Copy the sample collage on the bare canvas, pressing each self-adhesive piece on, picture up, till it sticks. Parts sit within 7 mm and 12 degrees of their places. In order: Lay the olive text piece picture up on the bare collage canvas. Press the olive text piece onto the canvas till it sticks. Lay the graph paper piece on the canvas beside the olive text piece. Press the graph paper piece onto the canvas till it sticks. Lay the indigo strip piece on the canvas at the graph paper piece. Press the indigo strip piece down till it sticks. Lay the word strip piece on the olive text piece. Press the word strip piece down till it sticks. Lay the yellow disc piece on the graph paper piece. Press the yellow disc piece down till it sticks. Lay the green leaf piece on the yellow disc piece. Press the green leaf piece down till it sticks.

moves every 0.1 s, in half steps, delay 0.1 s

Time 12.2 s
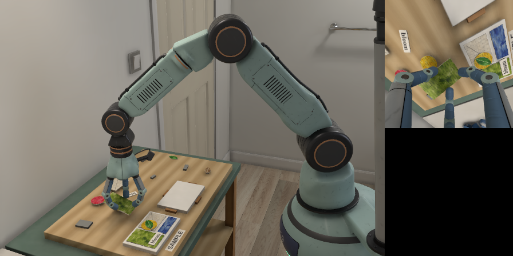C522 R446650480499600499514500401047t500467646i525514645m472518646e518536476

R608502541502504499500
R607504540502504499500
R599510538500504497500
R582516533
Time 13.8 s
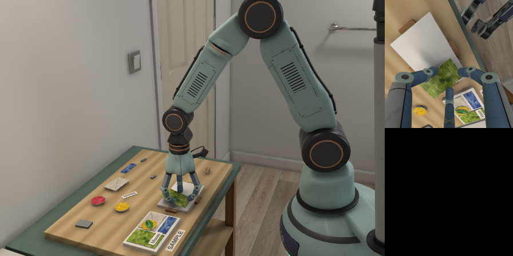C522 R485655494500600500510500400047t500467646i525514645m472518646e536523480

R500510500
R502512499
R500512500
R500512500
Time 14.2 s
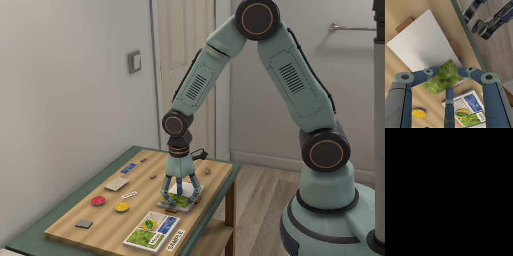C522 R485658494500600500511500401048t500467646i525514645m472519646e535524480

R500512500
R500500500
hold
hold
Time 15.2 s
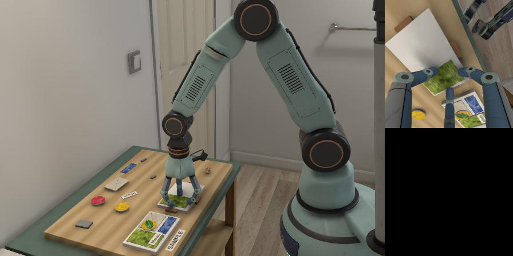C522 R485658494500600500511500401048t500467646i525514645m472519646e534525480

R500494500t500489501i512507502m491503501
R498490501502500503500i510506501m491504501
R497486502503500508500m494503500
R492484503505500514500
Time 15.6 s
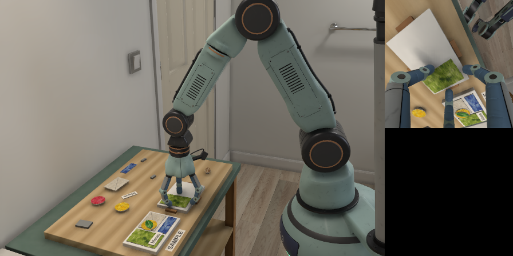C522 R485657494499600500511500401066t500458647i535520647m465521647e535524480

R489484506508500524500
R483486508512500533500
R480484510514500539500
R478486511512500543500
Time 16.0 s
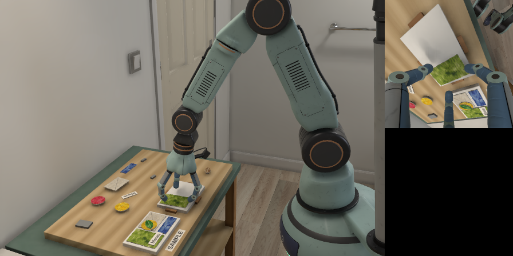C522 R482654496482598506510508401071t500456647i538522647m462522646e541521479

R478488511510500543500
R480490510507500540500
R483494510506500535500
R487502510505500524500
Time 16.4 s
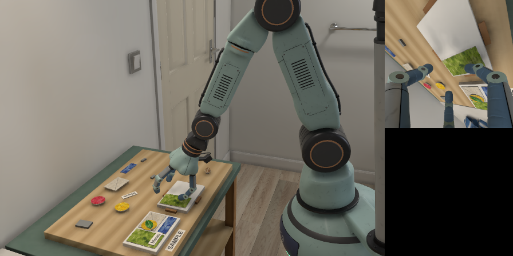C522 R476651498453587514506519402072t500456647i538522647m462522646e545519478

R492510506504498515500
R498516501
R504518499500500503500
R504516499i502501500
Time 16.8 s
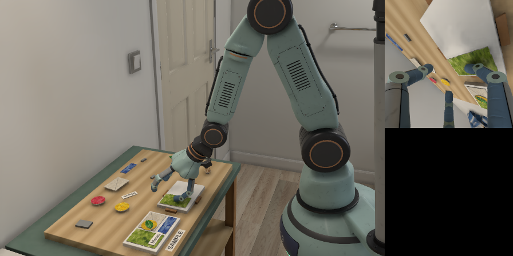C522 R474652499443581515505522403071t500456647i537522647m462522646e541521479

R502516499
R500514500i508504502
Ri512506503
Ri515507504
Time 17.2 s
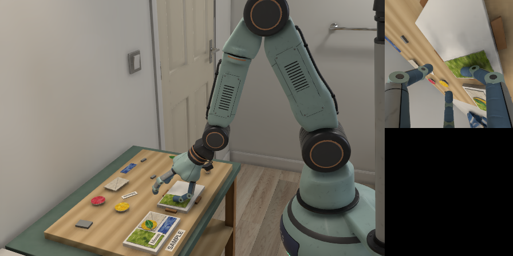C522 R475654499442580515504521402065t500456647i529517644m462522646e539522479

Ri517508504
Ri519509504
Ri521510503
Ri523511503
Ri524512503
R500508500i526513503
R500502500502500499500i528514502
R498494501i529514501
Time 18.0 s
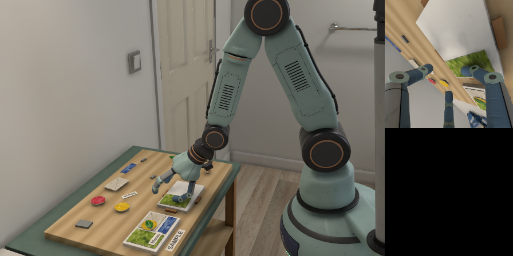C522 R475654499442580515504521402066t500456647i530518645m462522646e540521479

R492482503502498499500i528514500
R482474509504496499500i525513499
R458476521508492494500i518509499
R436482531510490483500i508504499
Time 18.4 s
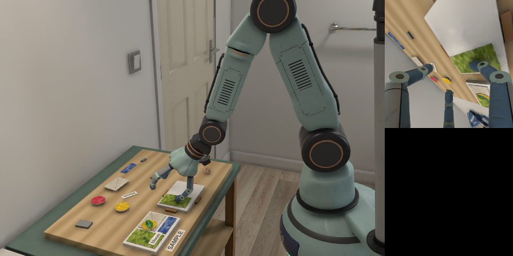C522 R472649500443581516506523403082t500456647i551529648m462522646e544520478

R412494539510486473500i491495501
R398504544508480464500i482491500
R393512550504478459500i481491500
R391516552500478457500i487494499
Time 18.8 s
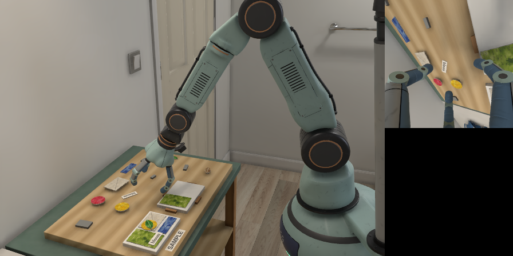C522 R455648508458589515522527406082t500456647i551528647m462522646e535524481

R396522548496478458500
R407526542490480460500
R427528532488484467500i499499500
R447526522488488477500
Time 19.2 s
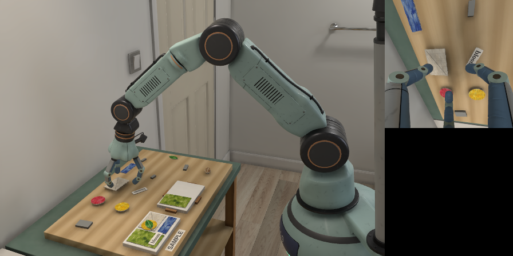C522 R434654519487599507543512411072t500456647i539523646m462522646e512543491

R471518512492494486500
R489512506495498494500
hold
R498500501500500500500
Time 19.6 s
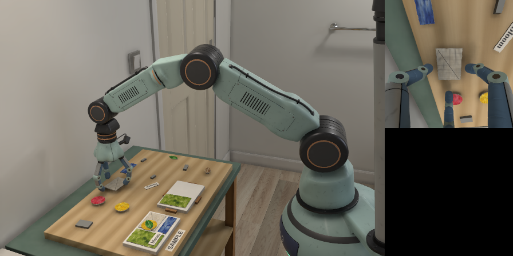C522 R428658522500600499549500413072t500456647i538522646m462522646e502558496

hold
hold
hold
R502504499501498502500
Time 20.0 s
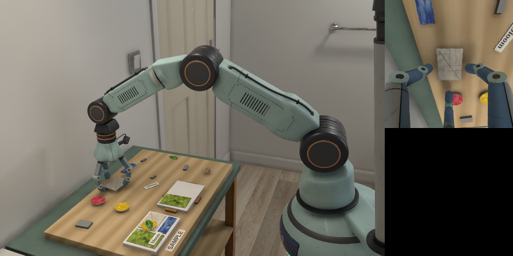C522 R428658522500600499549500413072t500456647i538522646m462522646e502558496

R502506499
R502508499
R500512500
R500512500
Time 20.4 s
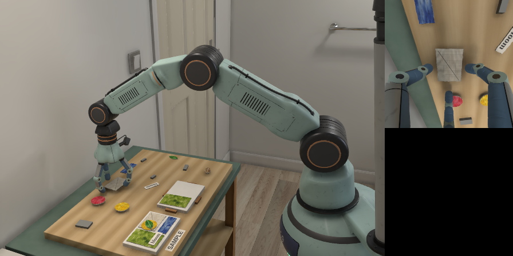C522 R428660522499600500550500413072t500456647i538522646m462522646e502558495

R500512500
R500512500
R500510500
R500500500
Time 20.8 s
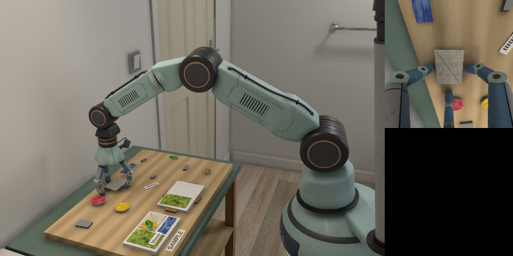C522 R428662522499600500550500413072t500456647i538522646m462522646e502559496

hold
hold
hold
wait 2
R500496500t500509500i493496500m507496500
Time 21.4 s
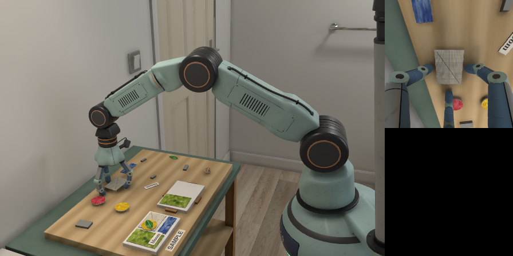C522 R428662522499600500550500413072t500456647i538522646m462522646e502559496

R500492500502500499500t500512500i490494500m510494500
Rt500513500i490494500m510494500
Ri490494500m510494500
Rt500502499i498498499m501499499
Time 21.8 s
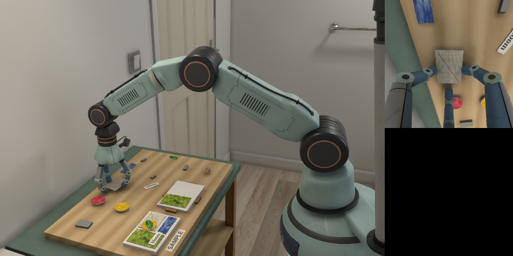C522 R428661522500600501550501413053t500466647i531518647m471517647e502559495

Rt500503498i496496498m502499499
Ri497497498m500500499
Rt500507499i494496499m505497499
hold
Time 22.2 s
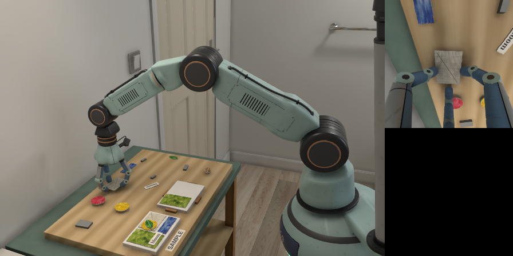C522 R428660522500600501550501413048t500468646i528517646m473515646e502559495

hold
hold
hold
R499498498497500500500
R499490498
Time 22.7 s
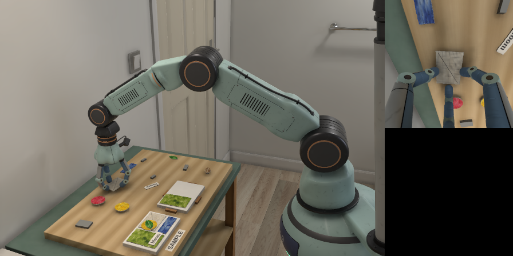C522 R428660522500600501550501413043t500470647i527518646m478513645e502558495

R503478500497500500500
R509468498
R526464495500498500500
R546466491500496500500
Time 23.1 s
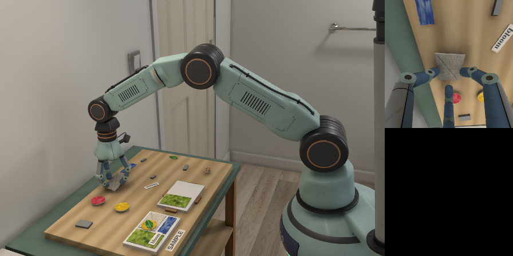C522 R429656521500600499550499413042t500471647i526518646m478513645e503556495

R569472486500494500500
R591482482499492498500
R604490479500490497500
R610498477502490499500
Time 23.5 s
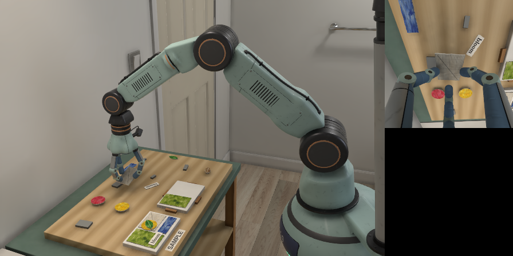C522 R443650518500600499554499416042t500471647i526518646m478513645e513543492

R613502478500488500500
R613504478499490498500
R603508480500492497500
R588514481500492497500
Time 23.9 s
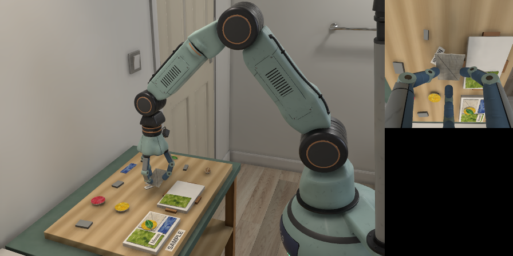C522 R467650513499600499560500420042t500471647i526518646m478513645e528529488

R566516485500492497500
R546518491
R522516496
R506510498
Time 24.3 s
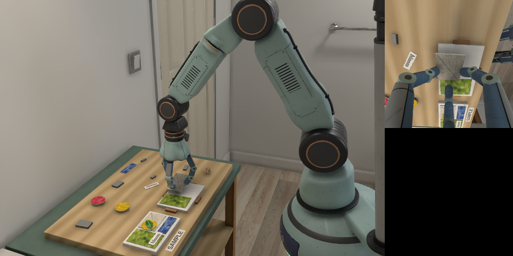C522 R482653510500600500564500423042t500471647i526518647m478513645e535525485

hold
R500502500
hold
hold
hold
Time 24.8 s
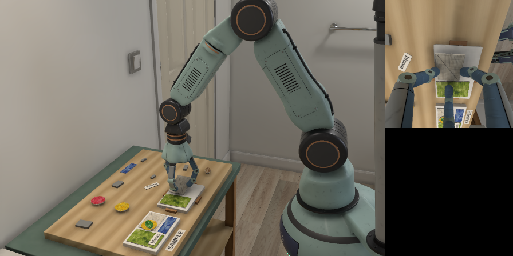C522 R483655510501600500564499423042t500471647i526518647m478513645e534525486

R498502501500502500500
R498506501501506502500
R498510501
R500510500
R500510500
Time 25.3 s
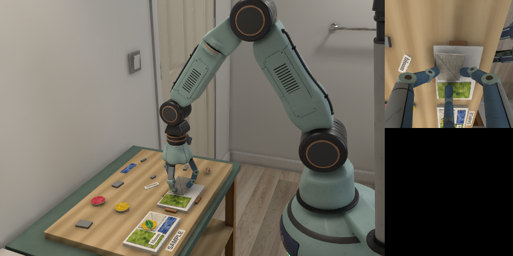C522 R483656510500600500562500422042t500471647i526518647m478513645e533525486

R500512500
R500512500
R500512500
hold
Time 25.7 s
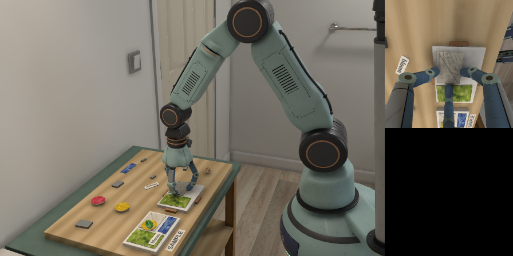C522 R483658510500600500562500422042t500471647i526518647m478513645e532526486

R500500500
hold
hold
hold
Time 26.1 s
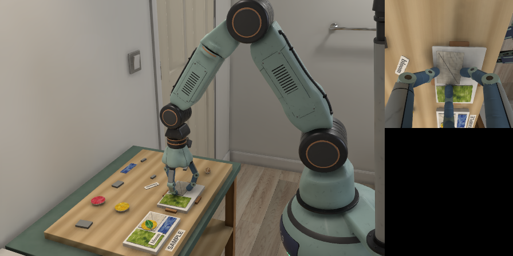C522 R483658510500600500562500422042t500471647i526519646m478513645e532527486

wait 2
R500500500t500503499i497495499m499501500
Rt500497500i502498500m494503501
R500498500t500489500i508501500m488507502
R500496500t500486500i511504500m486508501
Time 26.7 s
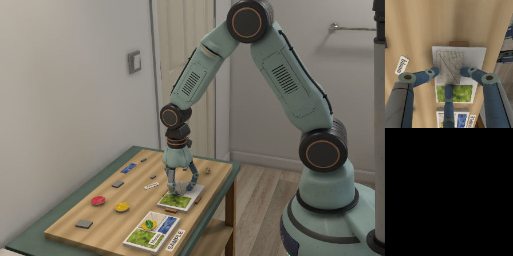C522 R483658510500600500562500422045t500469647i527518647m476514645e532526486

R500490500500500503500i510505500m486508501
R497486500502500506500i506503500
R496486498508500514500m497502500
R494488499514500522500
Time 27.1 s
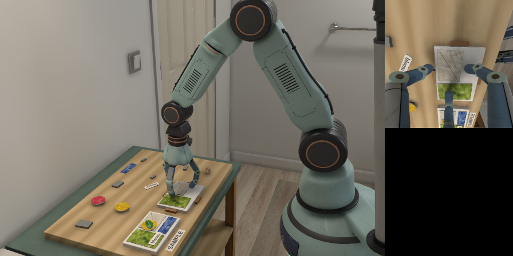C522 R482656510496600501562503422071t500456647i537522647m461522646e534525486

R493488500518502531500
R490488500520502537500
R487486500518500541500
R487486500514498545500
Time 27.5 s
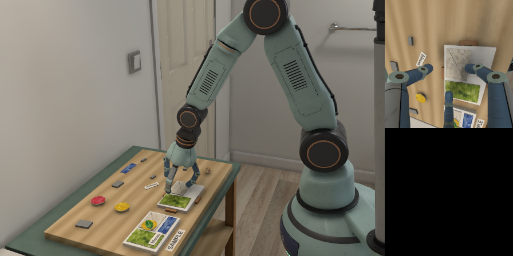C522 R480653510473595515558529424072t500456647i538522647m461522646e541521482

R490490500510498540500
R491494502508498534500
R493504500506498525500
R496512501505500516500
